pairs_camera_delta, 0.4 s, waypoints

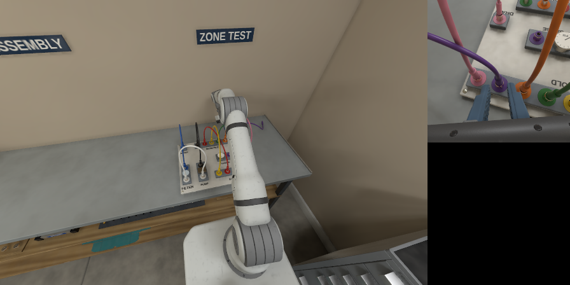R 102 -71 901, 34 92 19, -84 39 -37, 24. Base. Head -13 46. Camera 675, 0 -70 -72

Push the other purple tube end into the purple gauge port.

position x=+45 y=-47 z=+23 rotation rx=+20.8 ry=-1.4 rz=+9.4 | base forward=+0 left=+0 turn_left=+0.0
